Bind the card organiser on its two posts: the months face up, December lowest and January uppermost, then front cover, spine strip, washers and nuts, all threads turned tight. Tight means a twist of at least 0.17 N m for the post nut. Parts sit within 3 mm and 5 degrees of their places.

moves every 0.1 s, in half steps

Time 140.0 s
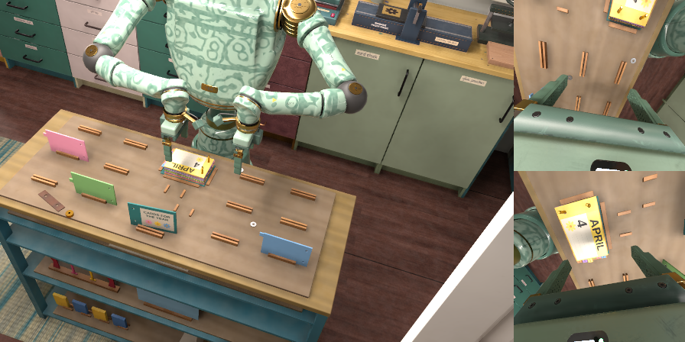C546 R453756519501600501470501405110e392703557 L508745500500600500531500595110e580690513

R378504445499500502460
R367504441499500502460e453490530
R361502439499500502460
R364504441499500502462
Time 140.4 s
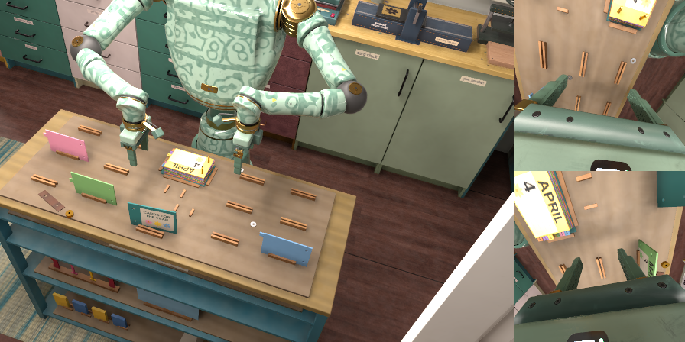C546 R429757507501600501470501405065e382701563 L508745500500600500531500595110e580690513

R371504443
R384502449
R397502454
R419502464
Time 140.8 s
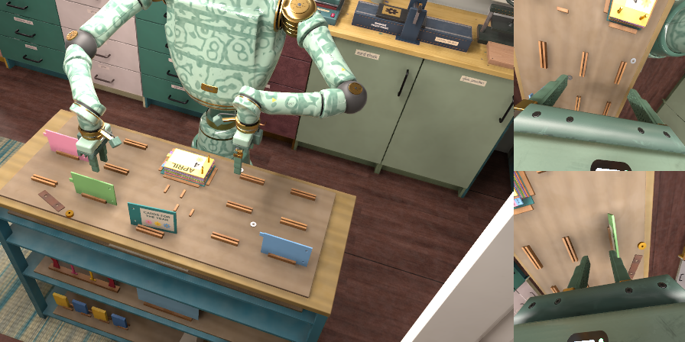C546 R401756495501600500470501405036e380698563 L508745500500600500531500595110e580690513

R441502473
R467502484
R488502493
hold
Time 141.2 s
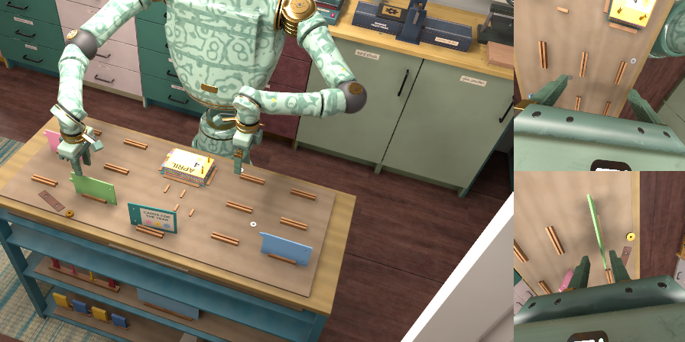C546 R390757490500600500470500405036e381697561 L508745500500600500531500595110e580690513

hold
hold
hold
R501514498500502500500
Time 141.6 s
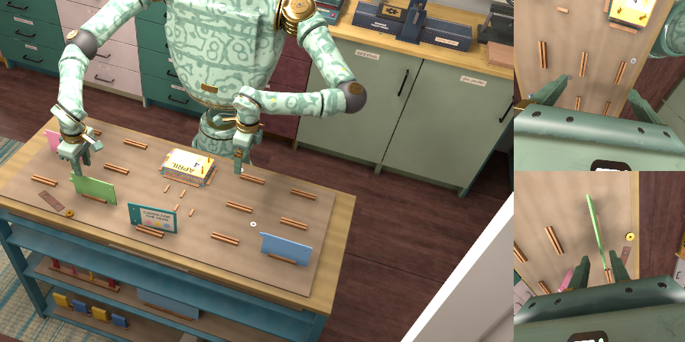C546 R390757490500600500470500405036e381697561 L508745500500600500531500595110e580690513

R502526497
R503538495
R503544495
R501538498
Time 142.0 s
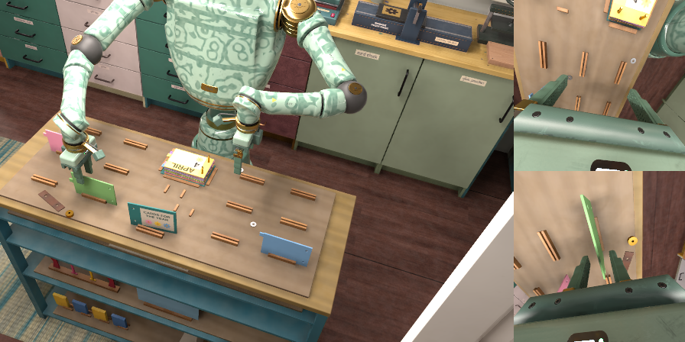C546 R390765489500600500469500405036e385699560 L508745500500600500531500595110e580690513

R500526500500500500464
R500514500
hold
hold
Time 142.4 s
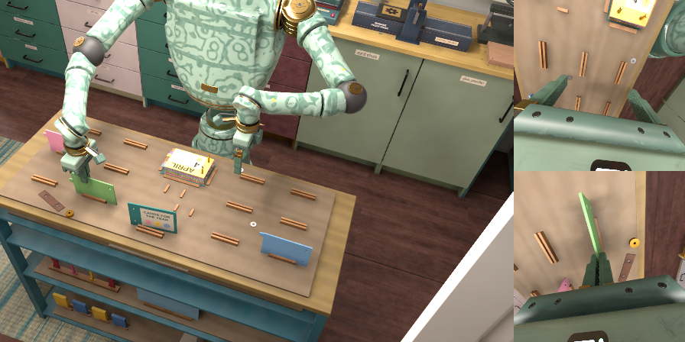C546 R390767489500600500469500405003e386701559 L508745500500600500531500595110e580690513

hold
R500502500
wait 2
R500500500
R500492500
R500478500
R500452500
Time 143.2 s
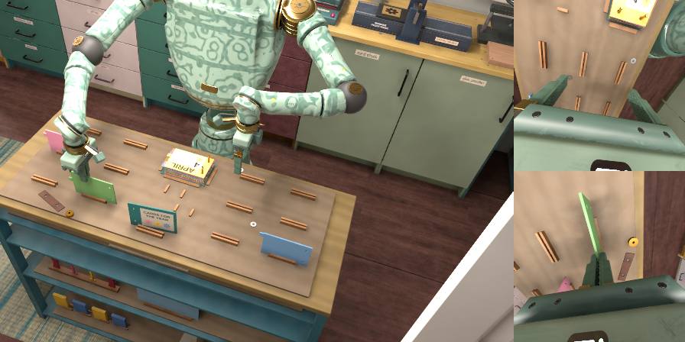C546 R390765488500600500469500405003e385700560 L508745500500600500531500595110e580690513

R502428501 L499502502
R508414505502504497500 L489500503493500503500
R518412509507508493500 L475498506485502505500e489512498
R541428521516516486500 L447496514473512509500
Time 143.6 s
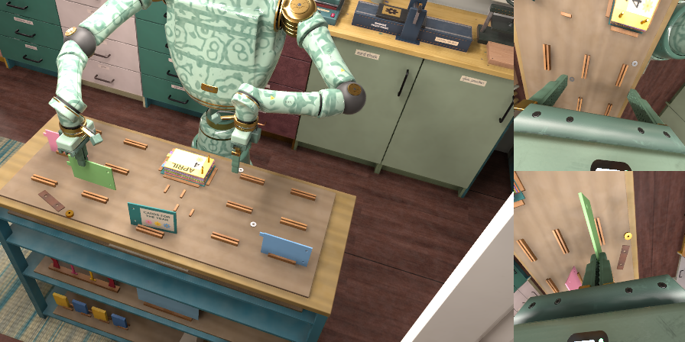C546 R392749489501600500467501406003e380693560 L507745500499600496531504595110e579691513

R567450532524524480500 L418492517462524516500
R589476542533532473500 L395488524453540523500
R608500551539540468500 L382484530450554528500
R622510555541544464500 L379482535456562534500
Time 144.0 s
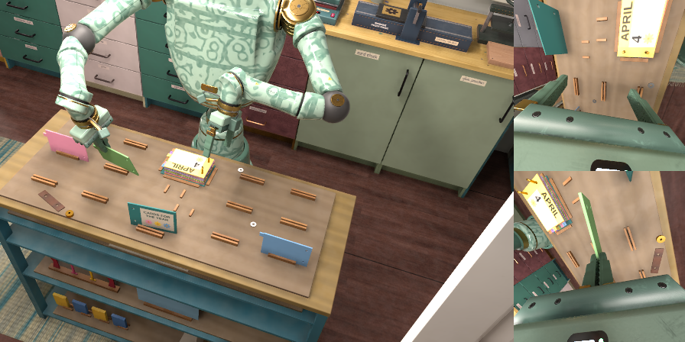C546 R411740498523595521449530420003e382690557 L484742506476591466552541575110e568700512

R626510555542546463500 L388484536465564533500
R621508552542544463500 L408492530477558526500
R611508548540542466500 L429502519488548516500
R592506538532534471500 L452516505495532508500
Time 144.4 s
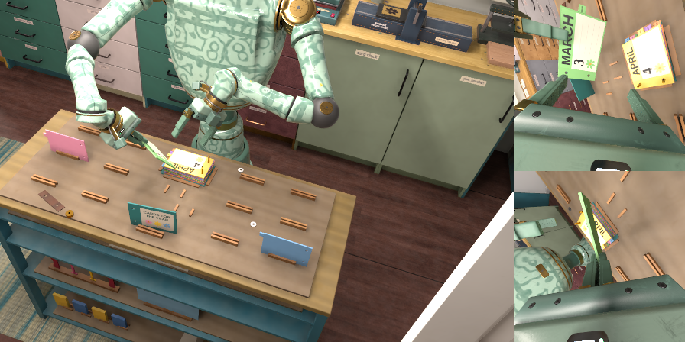C546 R436742509555576534440565453003e384696559 L463739512446578468566563540110e564706514

R567504528524526477500 L473526495498516503500
R543504518516516486500 L484526492
R521504508509508494500 L487520494
R508502503
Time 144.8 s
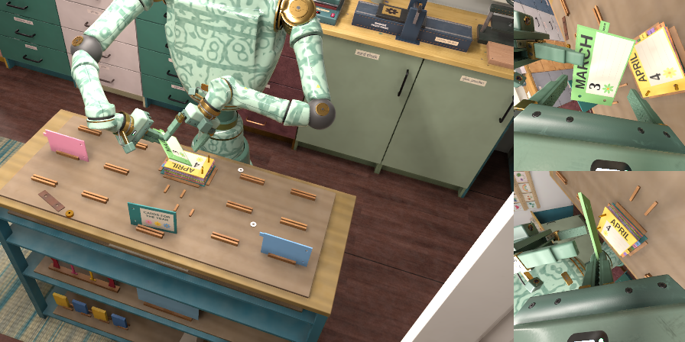C546 R446742513568565535443576470003e384701561 L458744511443576471568565534110e562708514

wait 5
L500502500
hold
L500502500
hold
hold
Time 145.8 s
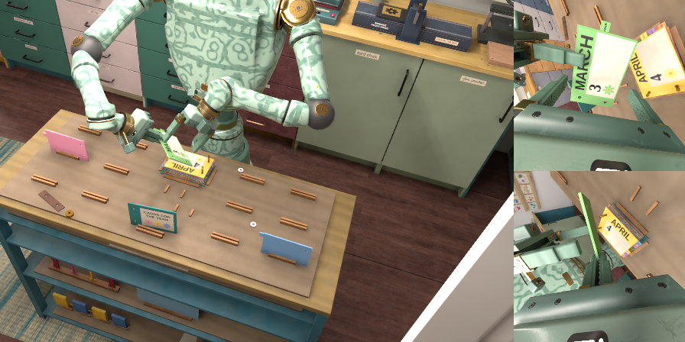C546 R446742513568565535443576470003e384701561 L458744511443576471568565535110e562708514

L493508500
L483514501501502503500
L477516500
L477518500
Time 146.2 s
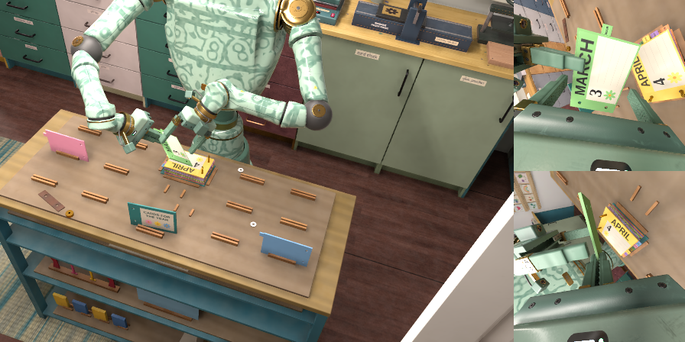C546 R446742513568565535443576470003e384701561 L455746511441576472568565534110e559709515

L485516498
L491510499
hold
hold
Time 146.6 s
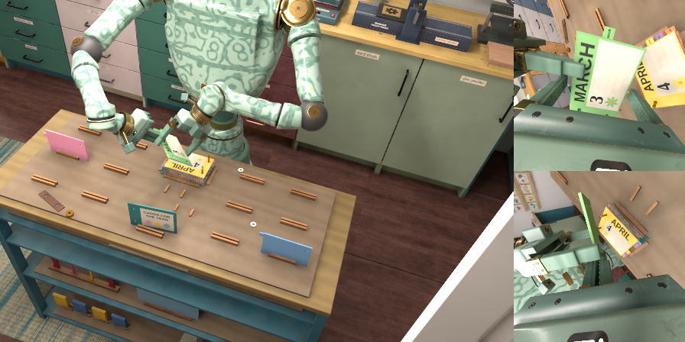C546 R446742513568565535443576470003e384701561 L452748510441576471568565534110e557710515

L500502500500502500484
hold
hold
hold
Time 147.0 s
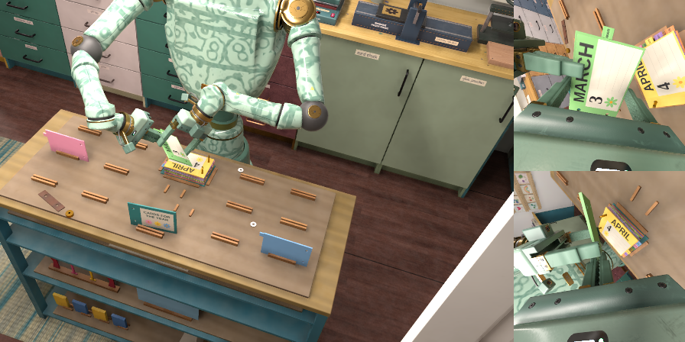C546 R446742513568565535443576470003e384701561 L452748510441576472568565534095e557710515

hold
hold
hold
R502504501500500500500
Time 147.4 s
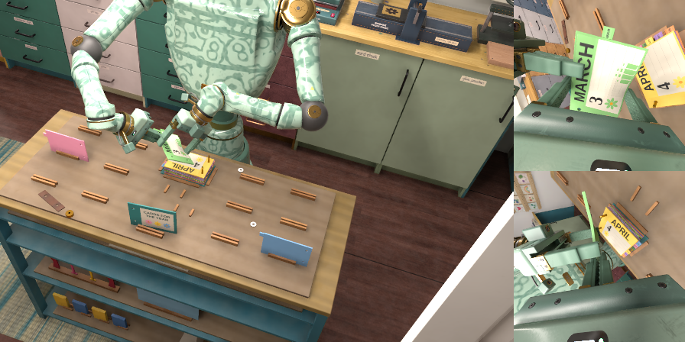C546 R446742513568564535443576470003e384701561 L452748510441576472568565534094e557710515

R502504501500500500521
hold
L502502501
hold
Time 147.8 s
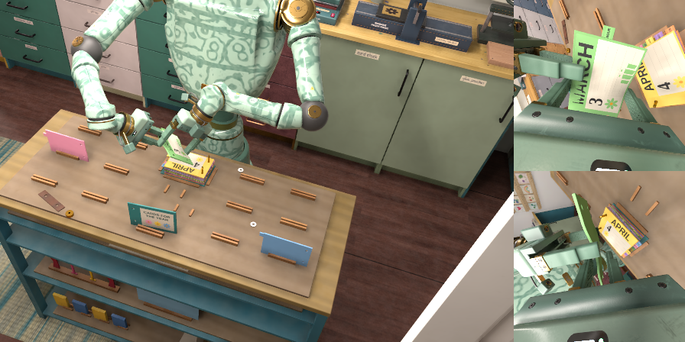C546 R447742513568564535443576470024e384701561 L453748510441576472568565534094e557710515

hold
R499500502
hold
hold
hold
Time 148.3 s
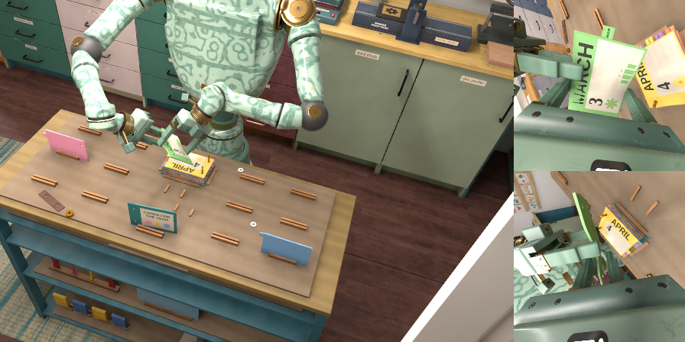C546 R446742514568564535443576470024e384701562 L453748510441576472568565534094e557710515

R492492495
R479482489
R461476487497498501500
R447476491496496502500 L499502502500498500500
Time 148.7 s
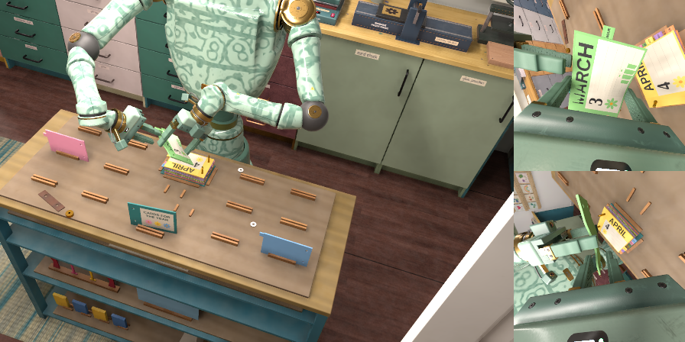C546 R440738511567565535443576469024e382698561 L453748510441576472568565534094e557710515

R437490503490490508500 L501506506504494498500
R423510518484482514512 L505514510510488492500
R405524531478476520500 L508524517517478485500
R385532537474470524500 L510532525525466478500
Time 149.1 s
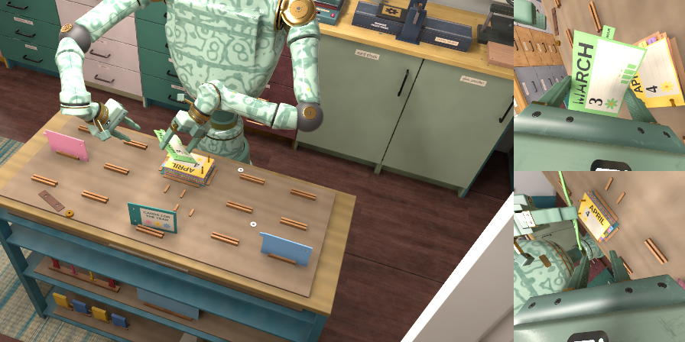C546 R421740516554577534440563451036e375694566 L454752513451583473567555549094e554711515

R369538543470466526500 L513540532531458472500
R358540546466464528500 L516546538536452468500
R354542548465462530500 L517548541538450465500
R354542548467462531500 L517548541537452467500
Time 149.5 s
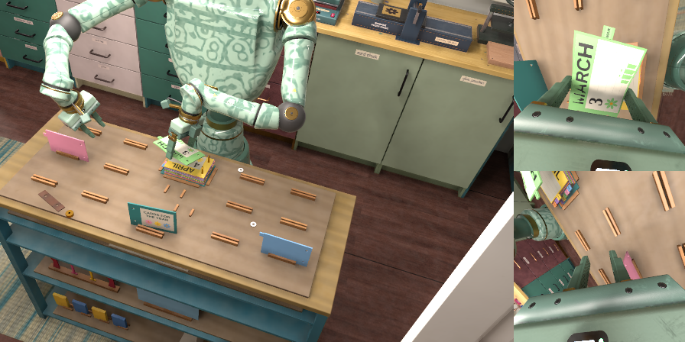C546 R390748525527594522448534422036e364694582 L457761521481597486553522582094e541714516

R362538544468464529500 L514544537532458471500
R372534538471466527500 L513540532528464475500
R393528532475472522500 L510530522521474482500
R413524526478478520500 L506522513512484489500
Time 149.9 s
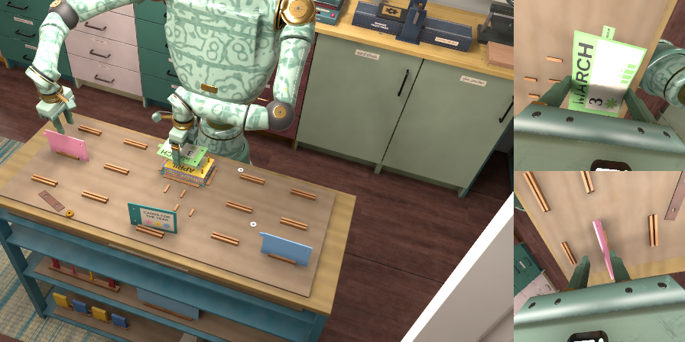C546 R364755533506600505464507407036e357694600 L460769527500600502533498594094e533715518

R441516520484484514500 L503514507506492494500
R467510512490490508500 L501508503
R485506505
hold
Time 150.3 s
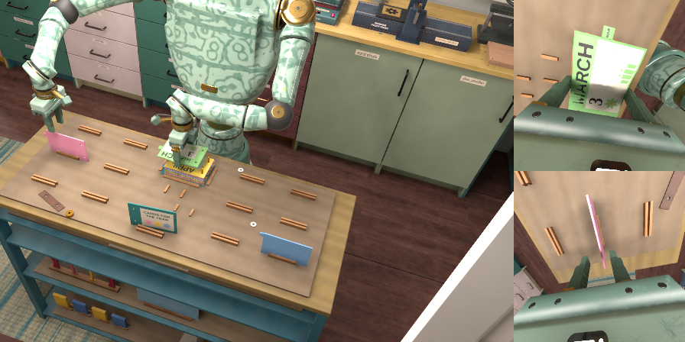C546 R357756535500600499470500405036e356693607 L460770527501600504531496595094e532715518

hold
hold
R500502500
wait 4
R503512499 L508504498
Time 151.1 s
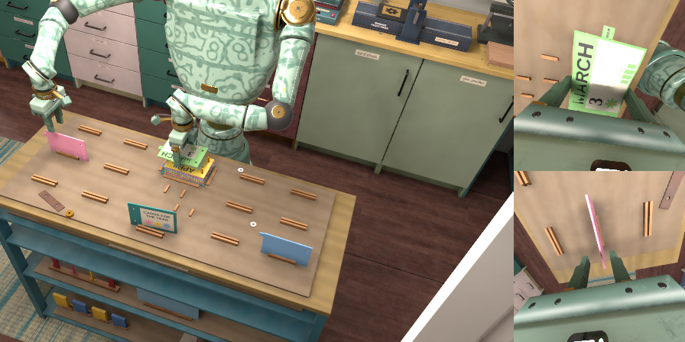C546 R357757535500600499470500405036e356693607 L460770527501600504531496595094e532715518

R504526498 L517506496
R505538496 L520508494499502502500
R503544495 L524508491
R502538497 L518506494
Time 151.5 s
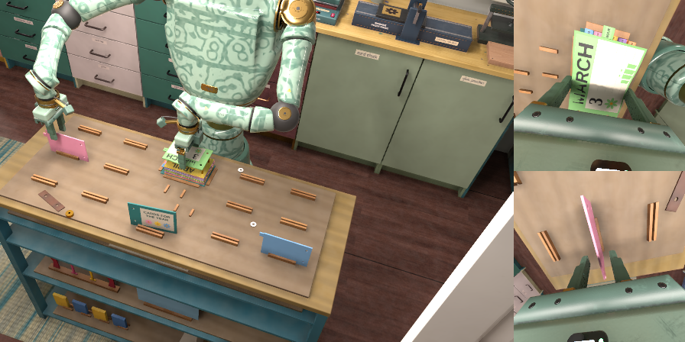C546 R358764534501600500470500405036e358697605 L464771526500600503532497595094e537715518

R500526500501500503464 L509508496
R501516503 L503510499
R502506501500500500500 L502512501
L501512503
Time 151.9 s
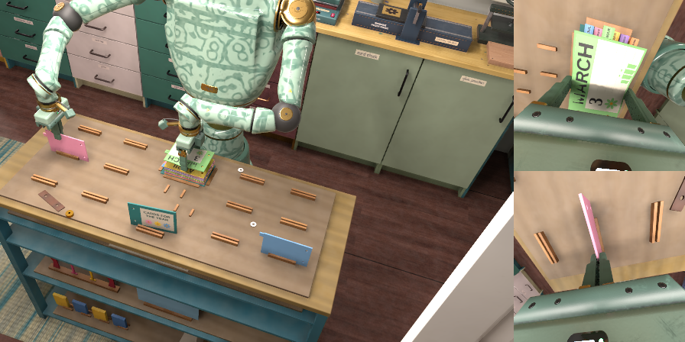C546 R358767534500600500469500405003e358698605 L465773526501600503532497595094e538716518

R500502500 L499512502
L500508500
hold
hold
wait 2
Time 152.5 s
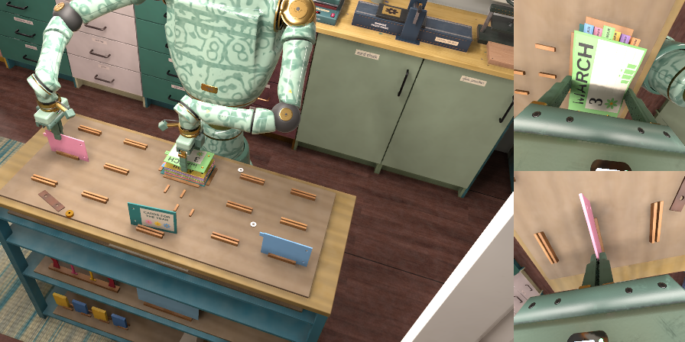C546 R358767534500600500469500405003e358698605 L465774526500600503532497595094e538717519

L500506500
L500510500
L500514500
L500516500
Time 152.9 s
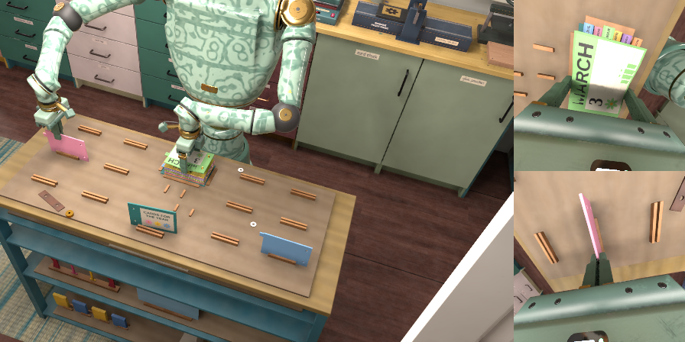C546 R358767534500600500469500405003e358698605 L465776526501600503532497595094e538717519

L500514500
L500508500500500500516
hold
R500496500
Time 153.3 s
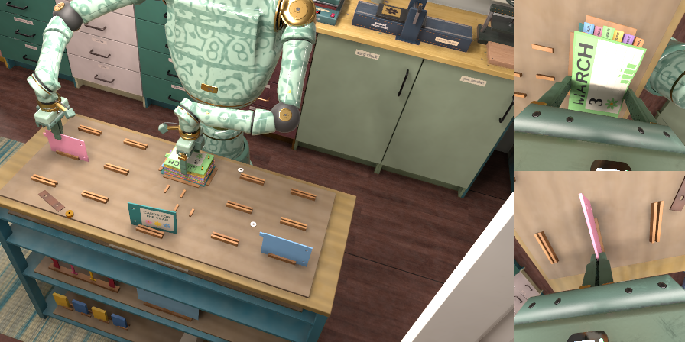C546 R358767534500600500469500405003e358698605 L465777526500600503532497595094e538718520

R500474500
R500450500 L501504503
R501428498 L500498500
R505412496501502498500 L500488500
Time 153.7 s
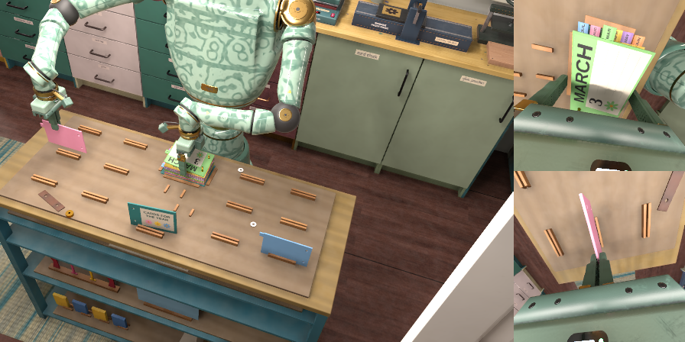C546 R358754534500600500469500405003e356694606 L465776526501600503532497595110e538718520

R522412495506506494500 L500472500
R543422491511510490500 L502460501
R573452484516516486500 L502460501
R598478479521522482500 L500466500
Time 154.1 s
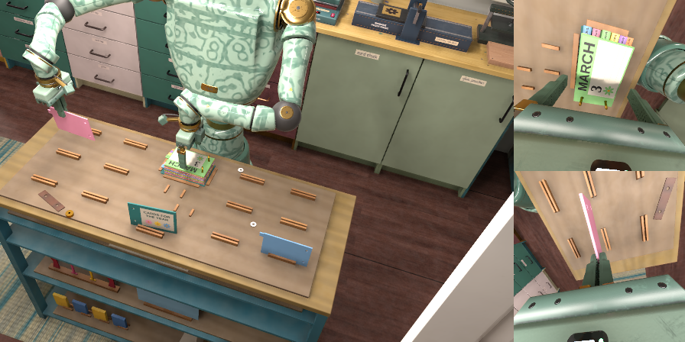C546 R370740532508599508460511409003e355688600 L465768526500600503532497595110e538714516

R618498473526528476500 L499476497498502499500
R635506469530532474500 L500482496494506501500
R650508467533534473500 L500474488483520508500
R658508466534536472500 L500460477470536514500
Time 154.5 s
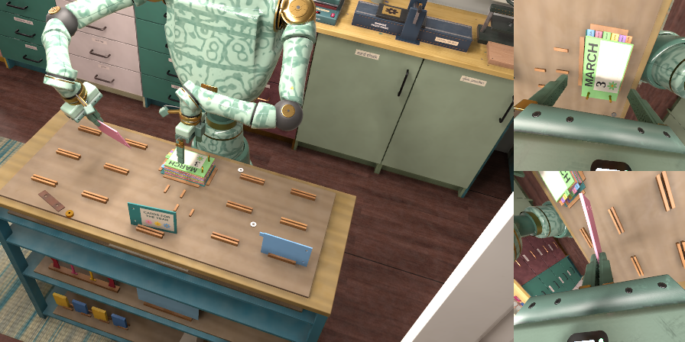C546 R400741525531591527445540427003e362690582 L465762524496600493542508590110e539711514

R656508465532538471500e557530427 L498444468459550524500
R650508464531538470500e561532437 L494430464454560532500
R639506466529534473500e557528446 L492426464455562538500
R625506470526530476500 L490432468460560541500
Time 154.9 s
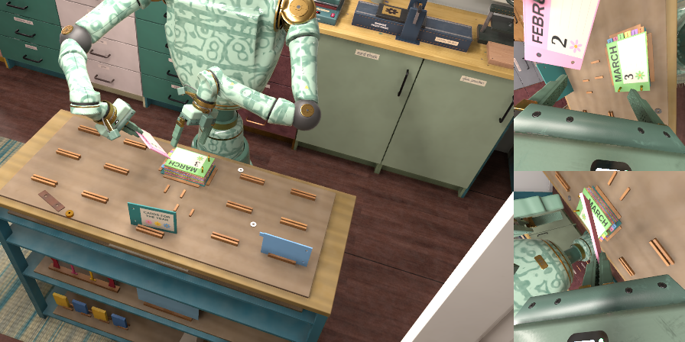C546 R432742517556574536440567455003e375696567 L464746516463588471568547556110e551709513

R602506476520524479500 L486452473471548536500
R575504481514520485500 L480476478482534529500
R545504488508514491500 L479504485492518516500
R522504495504506493500 L480520487
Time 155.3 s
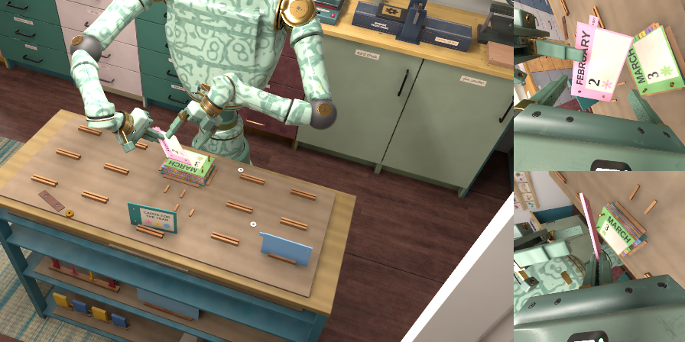C546 R446742514568565535443576470003e383701562 L460742512443577471569564535110e563708515

R507504497502502497500 L485520493
R501502498 L492512497
hold
hold
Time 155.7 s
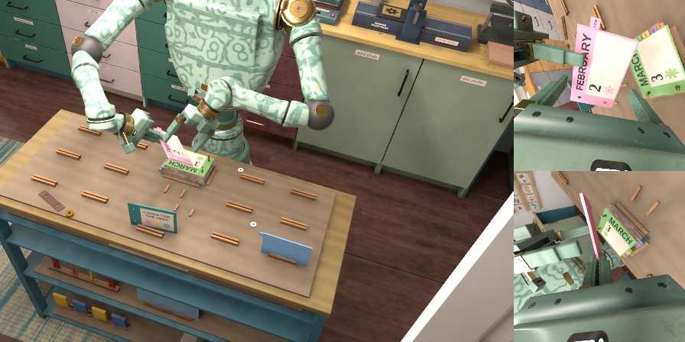C546 R447742513568564535443577470003e384701561 L458744511443577471568564535110e562709515

hold
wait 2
L492508502500502500500
L485512502502504501500
L478516501
